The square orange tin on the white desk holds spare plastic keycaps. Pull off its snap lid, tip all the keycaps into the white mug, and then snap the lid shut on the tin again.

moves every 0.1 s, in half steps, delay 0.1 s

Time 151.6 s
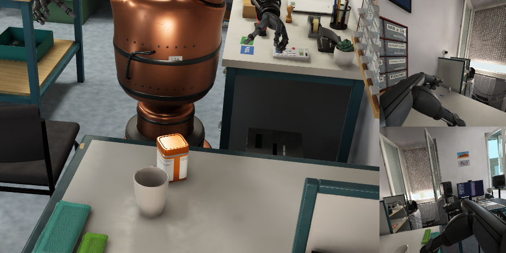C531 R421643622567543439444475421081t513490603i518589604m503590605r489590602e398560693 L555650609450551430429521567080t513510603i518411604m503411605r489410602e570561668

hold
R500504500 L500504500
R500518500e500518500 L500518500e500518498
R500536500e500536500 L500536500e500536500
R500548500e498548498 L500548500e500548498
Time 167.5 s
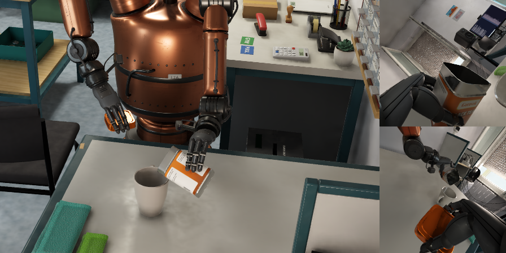C531 R464708598531594513539500408076t514493604i517582606m503582606r489581602e420602654 L512705537484572433515569571070t512505604i517419607m503424605r489424602e525630633

L500498502
L500498502500500502500
L506498499505500509500
L513500496509500516500
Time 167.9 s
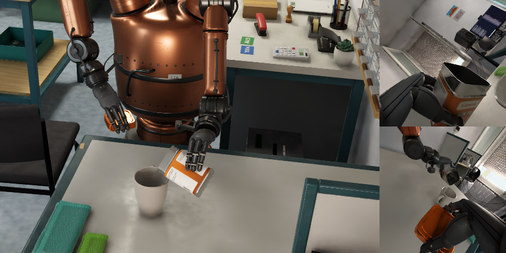C531 R464708598531594513539500408076t514493604i517582606m503582606r489581602e420602654 L511705538483572433514569571070t511505604i518419607m503424605r489424602e525630633

Rt498553494r502490501 L521500495514498525500
L525502498520498536500
L520502514523498543500
L513506533525496545500t506444490m501516498r500504500
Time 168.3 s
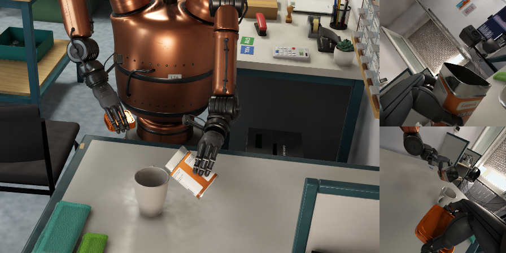C531 R464708598531594513539500408076t512493604i517582606m503582606r490582603e420602654 L515706537468575442499561579070t511505604i518419607m503424605r489424602e532630632

L498506557523496543500
L485508579520498540500
L476508593516498537500i499524501r500502501
L473508599516498535500e519472505
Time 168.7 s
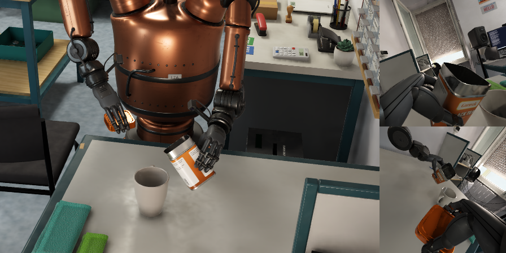C531 R464708598531594513539500408076t511493604i517582606m504582606r490582603e420602654 L513708551447570453480544588070t512505604i518419607m504424606r489424602e540624633

L471510600516498535500r500504500
L469512600516498535500r500507500
L472520591515498533500
R502500500 L476532581515500531500t506444490r500504500
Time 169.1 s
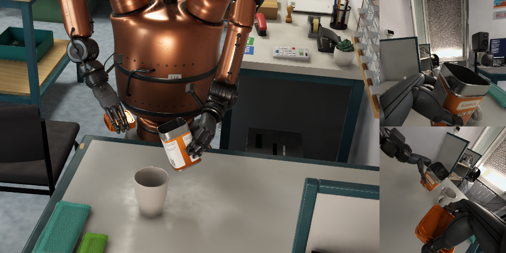C531 R464708598531594513539500408076t511493604i517582606m504582606r490582603e420602654 L506710573430559459469526591070t512505604i517419607m504424606r489424603e545620634

R511500498t502552494r500489501 L480548568515500531500
R523500494 L487562551513498529500
R540500489e509506495 L492574535510498524500e506580499
R555500485e529510487 L494576525509500520500
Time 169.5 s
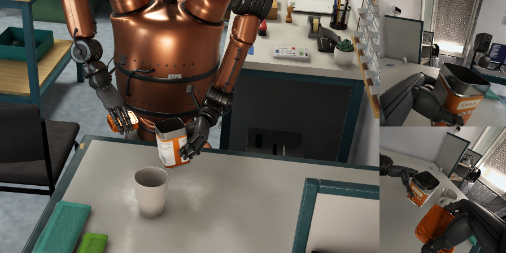C531 R468708597531594513539500408076t512493604i517582606m504582606r489582603e422603653 L502721586419547464464509593070t512505604i517419607m504424606r489424603e550630634

R572500480e550508482 L495564517507500515500
R587500476 L498550510504500511500
R590500475 L501532506
R583504478498500502500 L502516502502500500500
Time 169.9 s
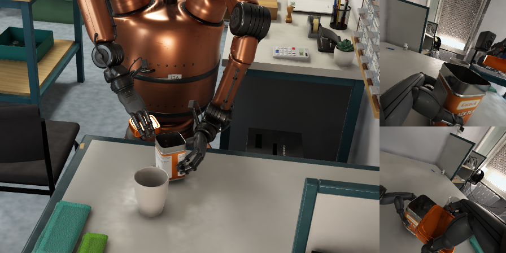C531 R484709592531594513539500408076t512493604i517582606m503582606r489582603e430606650 L501734589415539466463501593070t512505604i517419607m504424606r489424602e550645635

R570510482 L500504500
R558514483
R537518488 L500500502i500523501m499516498r500502500
R519518493
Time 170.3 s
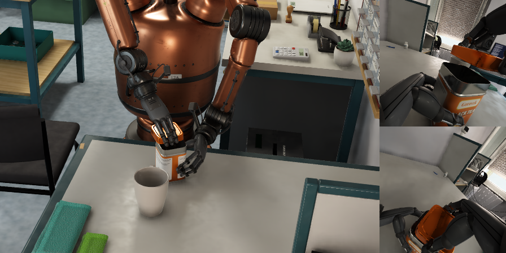C531 R499711589530594513539500408076t512493604i517582606m503582606r489582603e442610646 L501735589415540466463501593070t513505604i517419607m504424606r489425602e550647635

R509516497t503553495r501490501
R502512500
hold
R500502500
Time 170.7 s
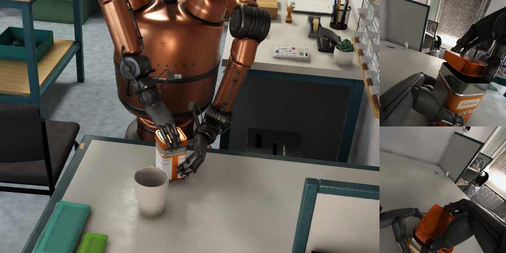C531 R500715588530595512539499408076t513493604i517582606m504582606r490582603e446613645 L501735590415540466463501593070t513505604i517419607m503424606r489424602e550647635

hold
hold
R501504504502500498500
R508518514509496497500
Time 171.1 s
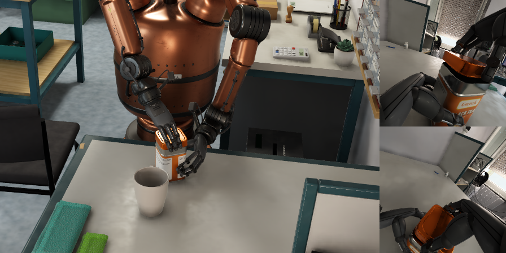C531 R500715588530594512539500408077t513493604i517582606m504582606r490581603e446613645 L501735590415540466463501593070t513505604i517419607m503424606r489424602e550647635

R501512506511498498500 Lt503444490r501503500
R484496487507502497500e400578505
R486498487509502495500
R494502497509500495500
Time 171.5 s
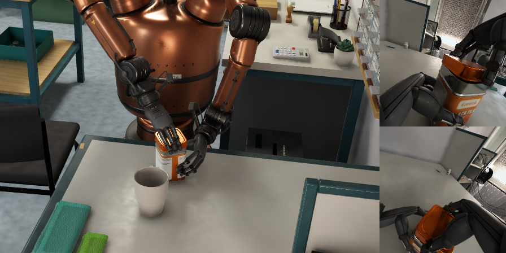C531 R500716588532593518540504408077t513492604i517582606m504581606r490581603e430626645 L501735590415540466463501593070t513505604i517419607m503424606r489424602e550647635

R503500507505498497500
R507500509 L500500500
R506500511e513484496
R506500511e517476497
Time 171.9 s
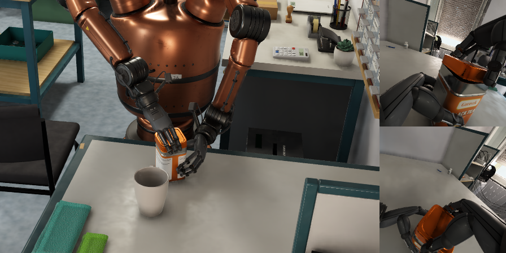C531 R500716589534592521540506409077t513492604i517582606m503581606r490581603e426631646 L501735590415540466463501593070t513505604i517419607m503424606r489424602e550647635

R509506510495500503500e542460493
R507506509491500505500e574434492
R511512518491498505500
R510510514491498505500e643432508 L498500498500500500500
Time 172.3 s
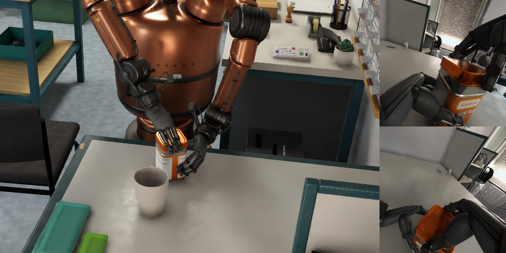C531 R501718590532593517540503408076t513493604i517582606m503582606r489582603e435622645 L501735590415540466463501593070t513505604i517419607m503424606r489424602e550647635

R504500503489500504500t500552495i500467500e613460513 L498500498
R499502496e554490507
R497506495e516504501
R498508498e500508498
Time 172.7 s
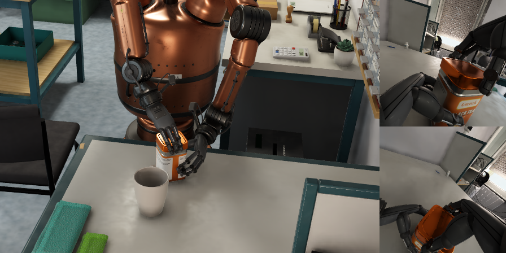C531 R501719590530595511539499408076t513493604i517582606m503582606r489582603e457613646 L501735590415539466463501593070t513505604i517419607m503424606r489424602e550647635

R500510498
R502510500
R500510500
R500514502
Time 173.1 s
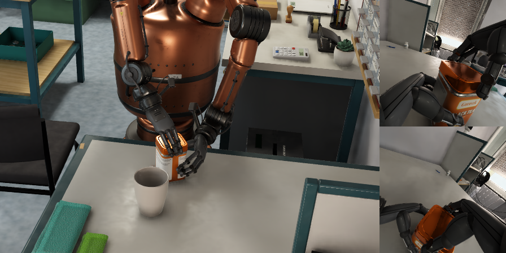C531 R501720589530595512540499408077t512492604i517581606m504581606r490581603e457614646 L501735589415539466463501593070t513505604i517419607m503424606r489424602e550647635

R500518502
R500522502
R500526502t503560491i499471500m500484498r500494500
R502530502
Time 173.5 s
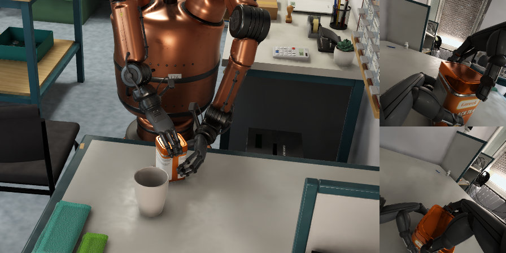C531 R500721589530595511540498408077t513491604i518581606m504581606r490581603e457615646 L501735589415539466463501593070t513504604i517419607m503424606r489424602e550647635

R502534502
R502538502
R500502498500500500500 L500500498t503445490m501517497r500504500
R500500500502500502500t502560491r500493500
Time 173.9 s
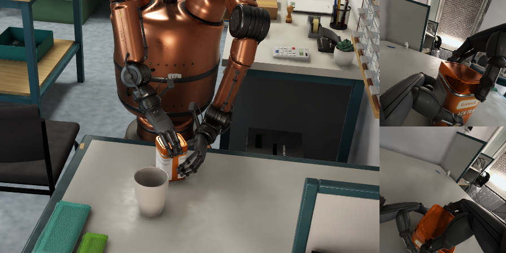C531 R500721589530595511540498408076t514492604i518581606m504581605r490581602e457616645 L501735589415539466463501593070t513504604i517419607m503424606r489424602e550647635

L502500498
hold
R502504500
L500500500
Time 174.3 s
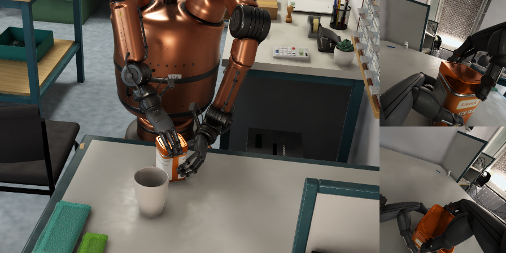C531 R500721589530595512540499408076t514493604i517582606m503582605r490582602e456615645 L502735589415539466463500593070t513504604i517419607m504424606r489424602e550647635

hold
R500498502
R500494502
hold
hold
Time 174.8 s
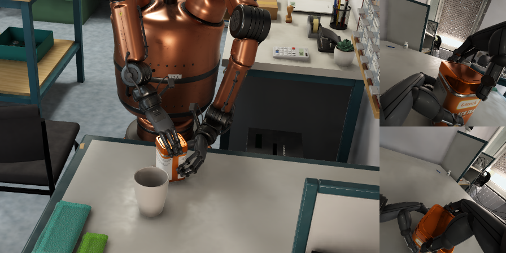C531 R500720590529595512540499408076t514494604i517583606m503582605r489582602e456615646 L501735589415539466463500593070t513504604i517420607m504424606r489424602e550647635

Rt501544498i500476502m500486500r500493501 Lt501457497i500517502m500512499r500503500
R500498500t500515502i500492501m500495500r500498500 L502500500t500485502i500505501m500504500r500501500
Rt500499500i500501500m500501500r500501500 Lt500501500i500499500m500499500r500499500
R500496500t500497500i500503500m500503500r500503500 Lt500503500i500498500m500497500r500497500
R500490500t500496499i500504499m500505500r500504500 Lt500504500m500495500r500495500
R498484502t500490495i500512493m500515495r500515496 L502500502t500503499i500496499m500487499r500490500
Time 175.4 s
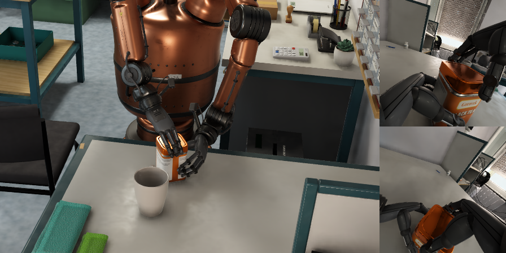C531 R501720589530595512540499408081t514490603i517587605m503585605r489584602e456615646 L502736589415540466463501593077t513509603i518418606m504422606r489422602e550647635

R491474503500502498500t499491495i500513492m501512496r500512496 L505496505i500494498m500489499
R486462502503502496500t499494496i500508495 L513492506t500499500i500493498m500493499r500492500
R474452508504506490500t499498499i501502499m500502499 L525488510
R459442513505510485500t501500500e453452514 L536482514i500497499
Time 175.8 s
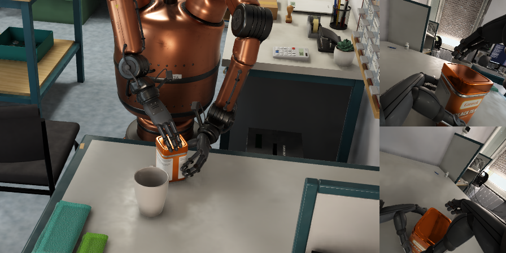C531 R499713590532594512539499408081t513482599i517597599m504597601r489597598e453610646 L504734590415540466463501593080t513511603i518412605m504411605r489412602e551646635

R444438521508514477500t500500501e436450519 L545472520502500498500t500499501i500501500
R435438525511518473500 L551460523503500494500i500501500
R435444525511518473500t499500500 L552450527504500489500
R443452523508514475500 L552440527507500483500
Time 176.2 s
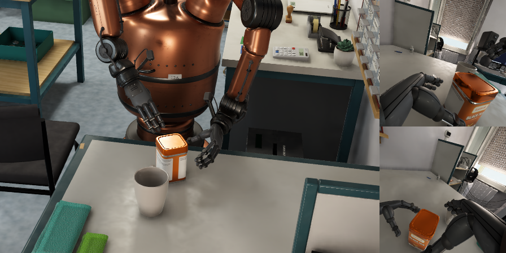C531 R487700594549586513527499404081t513482600i518596600m503597601r489597598e440600651 L514728594416543466463500593080t513510603i518412604m504411605r489411602e557639636

R458466517505510481500 L550430527510500477500
R474478512504508487500 L546426526510500475500e501386516
R487488506 L541432523510500477500e496398522
L533444520507502481500e498414524
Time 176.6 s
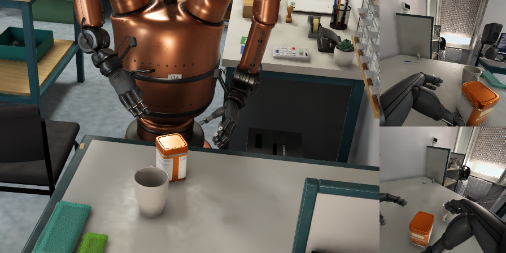C531 R479693597560579512520500402081t513482600i518596600m503597601r489597598e429595655 L525713600425559470462500593080t513510603i518412604m504411605r489411602e561617639

L524460514507500485500e497440520
L515472509504500490500e496460513
L507486505
hold
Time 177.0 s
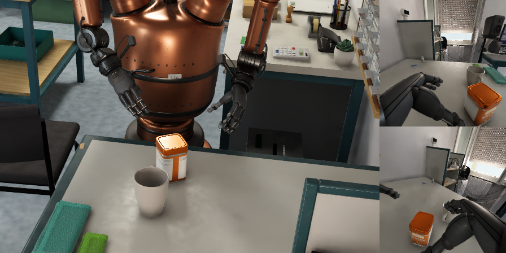C531 R479693597560579512520500402081t513482600i518596600m503597601r489597598e428594655 L530706603431567472463500593080t513510603i518412604m504411605r489411602e560603643

hold
hold
hold
hold
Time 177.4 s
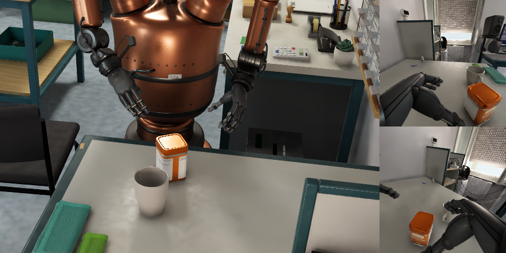C531 R479693597560579512520500402081t513482600i518596600m503597601r489597598e428594655 L530706603431567472463500593080t513510603i518412604m504411605r489411602e560602643

hold
hold
L500498500
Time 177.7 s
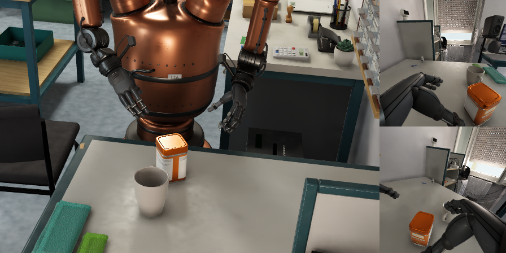C531 R479693597560579512520500402081t513482600i518596600m503597601r489597598e428594655 L530706603431567472463500593080t513510603i518412604m504411605r489411602e560602643

done
